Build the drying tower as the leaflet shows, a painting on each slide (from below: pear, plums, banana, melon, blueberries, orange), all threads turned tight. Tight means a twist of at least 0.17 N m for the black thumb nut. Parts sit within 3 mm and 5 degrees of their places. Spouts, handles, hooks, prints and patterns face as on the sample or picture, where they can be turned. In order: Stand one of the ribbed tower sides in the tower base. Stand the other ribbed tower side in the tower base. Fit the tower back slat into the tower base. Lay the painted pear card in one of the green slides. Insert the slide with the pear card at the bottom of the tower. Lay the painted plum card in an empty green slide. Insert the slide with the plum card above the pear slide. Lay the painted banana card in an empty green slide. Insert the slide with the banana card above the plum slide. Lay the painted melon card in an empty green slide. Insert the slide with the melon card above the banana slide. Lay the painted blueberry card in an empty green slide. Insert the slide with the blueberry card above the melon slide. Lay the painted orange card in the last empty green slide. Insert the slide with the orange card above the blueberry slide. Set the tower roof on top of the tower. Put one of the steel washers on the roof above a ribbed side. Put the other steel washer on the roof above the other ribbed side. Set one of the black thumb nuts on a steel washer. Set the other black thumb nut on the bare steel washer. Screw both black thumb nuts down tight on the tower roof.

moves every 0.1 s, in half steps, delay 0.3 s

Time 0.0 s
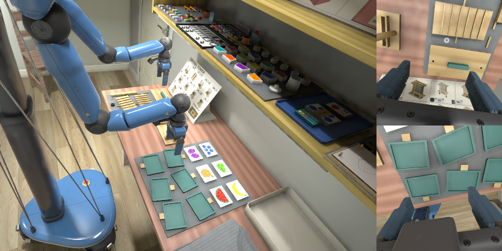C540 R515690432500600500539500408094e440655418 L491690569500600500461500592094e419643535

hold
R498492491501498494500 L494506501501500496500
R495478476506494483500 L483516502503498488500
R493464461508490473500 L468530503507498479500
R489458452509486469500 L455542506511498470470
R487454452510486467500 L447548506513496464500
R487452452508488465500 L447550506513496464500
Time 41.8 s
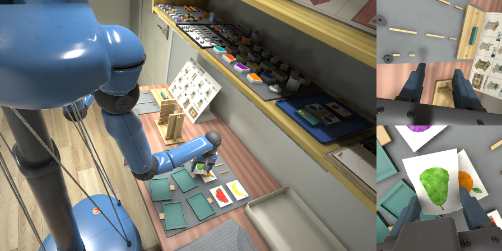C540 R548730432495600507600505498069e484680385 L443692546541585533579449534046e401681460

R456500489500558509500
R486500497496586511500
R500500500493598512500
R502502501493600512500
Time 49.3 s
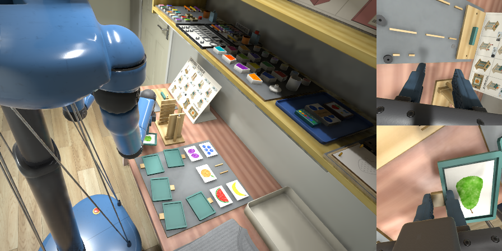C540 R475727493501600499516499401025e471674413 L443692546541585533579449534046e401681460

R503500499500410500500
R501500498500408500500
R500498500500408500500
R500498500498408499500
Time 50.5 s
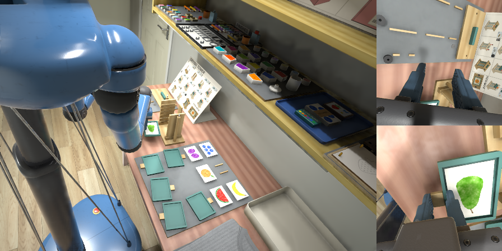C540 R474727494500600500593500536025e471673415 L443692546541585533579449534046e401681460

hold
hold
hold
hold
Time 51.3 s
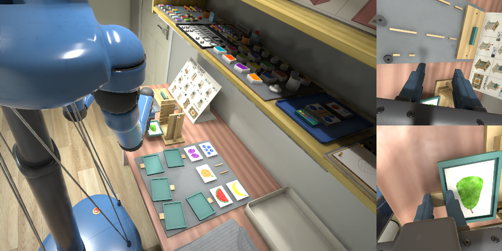C540 R477729496500600500592500539025e472672416 L443692546541585533579449534046e401681460

R567500528
R568500529
R563500526
R550498521
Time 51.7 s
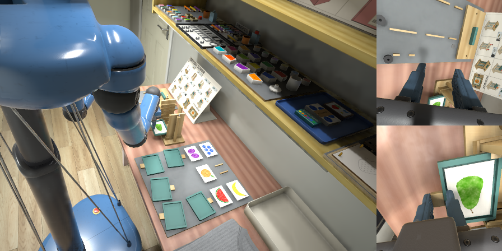C540 R488729501500600499592500539025e476669422 L443692546541585533579449534046e401681459

R528498511
hold
R500498500
hold
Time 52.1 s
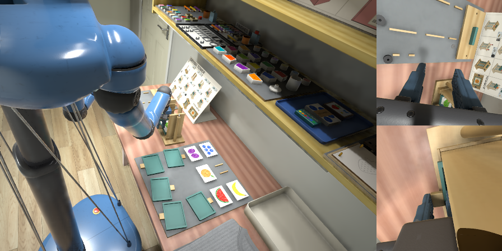C540 R499729505500600499592500539025e481664428 L443692546541585533579449534046e401681460

R500500500
R502502501
R503504502500500500510
R502502501501500498506
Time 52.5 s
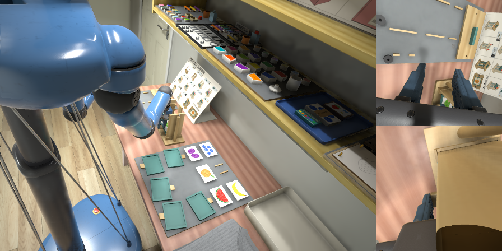C540 R499729505500600500592500539025e481664428 L443692546541585533579449534046e401681459

hold
hold
R500498500
R500490500
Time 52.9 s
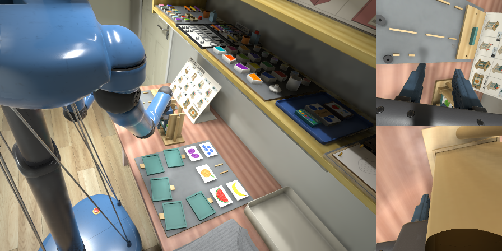C540 R499729505501600500592499539031e481664428 L443692546541585533579449534046e401681460

R497480498
R473484487
R451492473
R453500444499498502500
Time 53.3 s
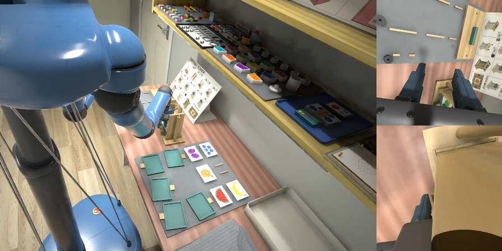C540 R498727505501600500592499539031e481665427 L443692546541585533579449534046e401681460

R470502419
R493506402500498500500
R513508399500496500540
R538508411499496502540
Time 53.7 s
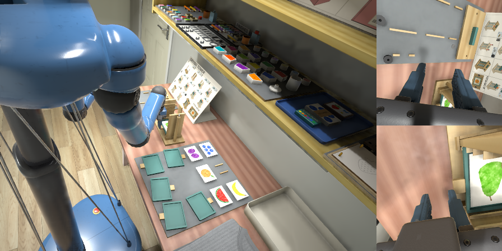C540 R490727491501600500592499540031e476672415 L443692546541585533579449534046e401681460

R563504428499496502540
R583502446500498500540
R598502461498498499500
R605502472498496499500
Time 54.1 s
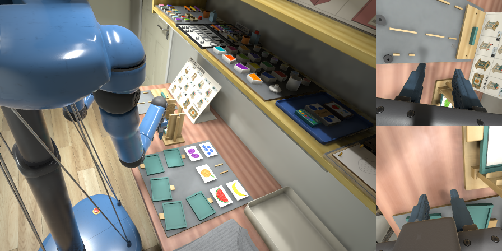C540 R498728474500600501591500542053e476678398 L443692546541585533579449534046e401681460

R608502480
R608504483
R610504484
R610504484
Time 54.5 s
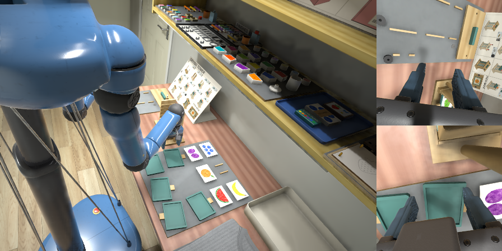C540 R520728467500600500590500544078e481678398 L443692546541585533579449534046e401681460

R605504485501498498500
R575502489
R545500493
R520500497498500499500
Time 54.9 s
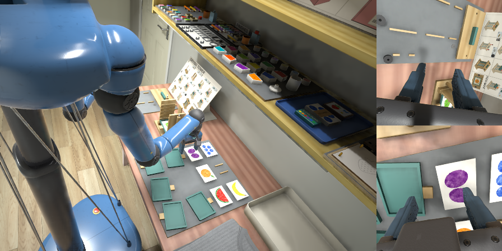C540 R546730463500600501589500545078e492674403 L443692546541585533579449534046e401681459

R504498500
hold
hold
R498522499
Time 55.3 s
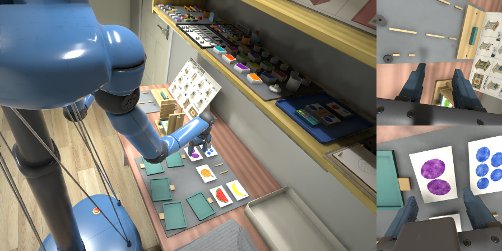C540 R550730463500600500589500545078e496673405 L443692546541585533579449534046e401681460

R498544499
R497540501
R499524502
R500512500
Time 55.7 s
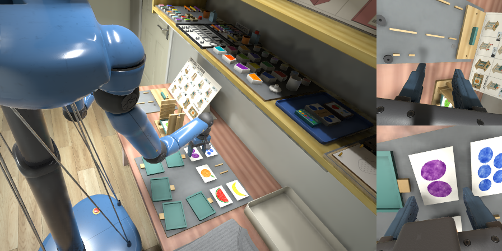C540 R550736463500600500589500545078e496673404 L443692546541585533579449534046e401681460

hold
hold
R500498500500500500497
R500500500500500500496
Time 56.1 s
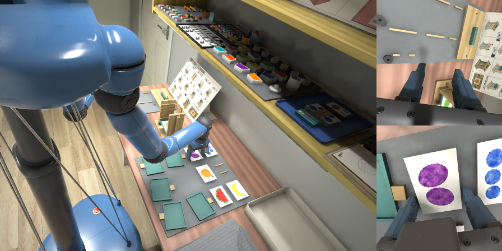C540 R550738463500600500589500545078e496673405 L443692546541585533579449534046e401681460

hold
R500500500500500500497
R500498500
R500498500500500500497
hold
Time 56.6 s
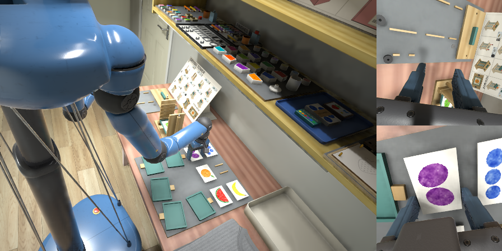C540 R550738463500600500589500545071e496673405 L443692546541585533579449534046e401681460

hold
hold
hold
R496476500
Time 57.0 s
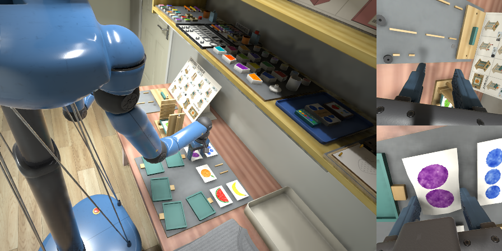C540 R550738463500600500589500545069e496673405 L443692546541585533579449534046e401681460

R484456500502504501500
R448464498505518503500
R415482500509530505500
R399492501510534506500
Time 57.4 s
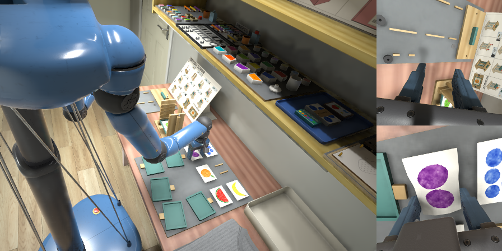C540 R549733463500600500590500544069e495673404 L443692546541585533579449534046e401681460

R397492500510536506500
R409494499509532505500
R428496501506530506500
R461498501502554508500
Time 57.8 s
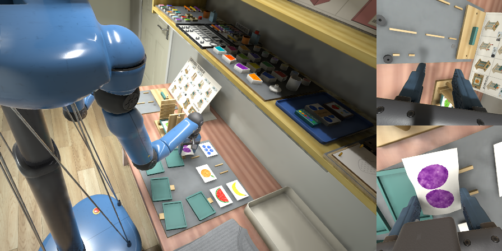C540 R531730463498600507597500524069e482679394 L443692546541585533579449534046e401681460

R488500500500582512500
R500500500498592512500
R501500498498594512500
R500500500498594512500
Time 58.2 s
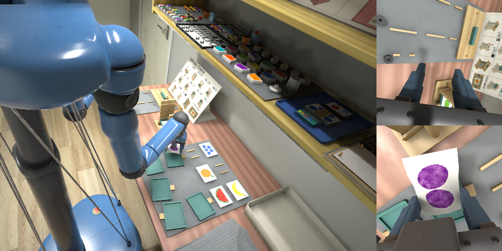C540 R518729463497599512599505487069e477680389 L443692546541585533579449534046e401681460

R500500500496594511500
R500498500496594511500
R500498500498594512500
R500500500498594512500
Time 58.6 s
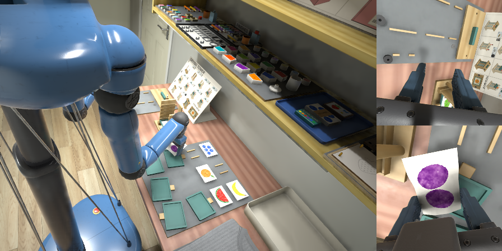C540 R518730463497599512558512419069e477680389 L443692546541585533579449534046e401681460

R500500500496596511500
R500500500496596511500
R500500500496594511500
R500500500498594512500
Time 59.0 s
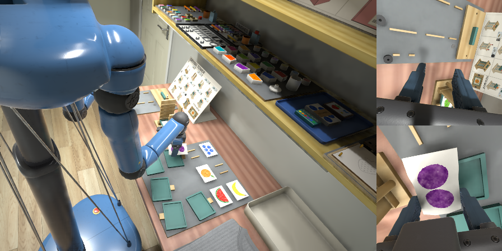C540 R518729463496599512488512401069e477680389 L443692546541585533579449534046e401681460

R500498500499594511500
R500498500497594510500
R500500500496588511500
R500500500498554508500
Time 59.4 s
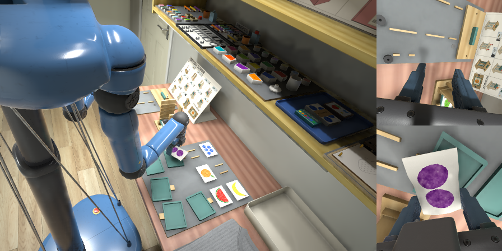C540 R518729463496599512425506434069e477680389 L443692546541585533579449534046e401681460

R500500500499518502500
hold
hold
R499518497500500500500
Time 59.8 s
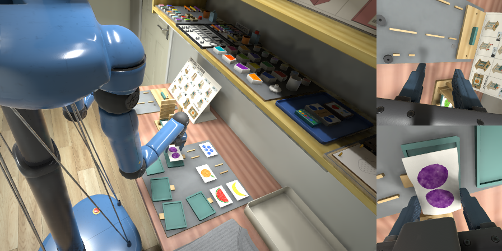C540 R518729463496599512404500471069e478680389 L443692546541585533579449534046e401681460

R499536497
R501534498
R500522500500500500507
R500510500
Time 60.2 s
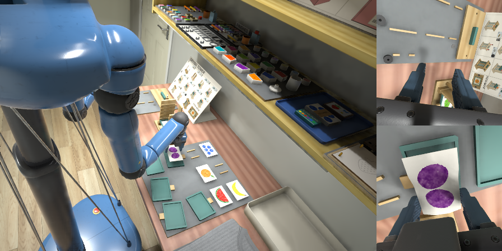C540 R518732463496599512404500471069e477680389 L443692546541585533579449534046e401681460

hold
R500500500
hold
hold
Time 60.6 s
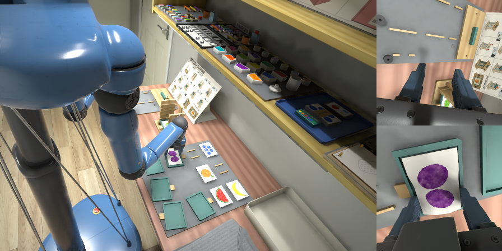C540 R518737463496599512404500471069e477680389 L443692546541585533579449534046e401681460

hold
hold
R519484486497500498460
R542472473490502497460
R562480487484502496460
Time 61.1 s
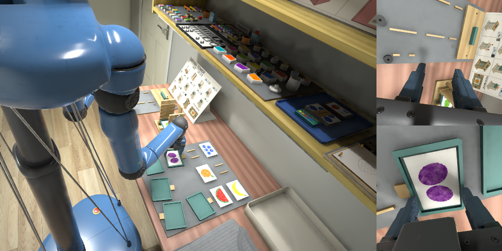C540 R518737463496599512404500471076e477680389 L443692546541585533579449534046e401681460

R572492506482500495500
R550498510489498496460
R516500504497500498473
hold
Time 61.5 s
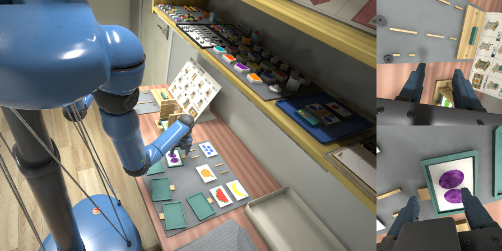C540 R532733461500600501404500472051e484678396 L443692546541585533579449534046e401681459

R497498498500500500500
hold
hold
hold
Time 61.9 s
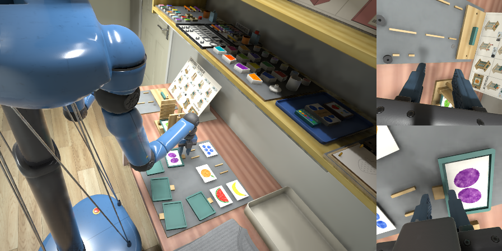C540 R533733461500600500404500472032e485678397 L443692546541585533579449534046e401681460

hold
hold
R500512500
R502526501
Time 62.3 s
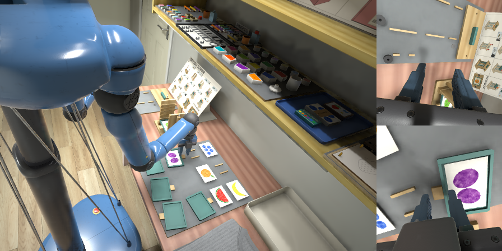C540 R533733461500600500404500472032e485678397 L443692546541585533579449534046e401681460

R502526501
R502520501
R500512500
hold
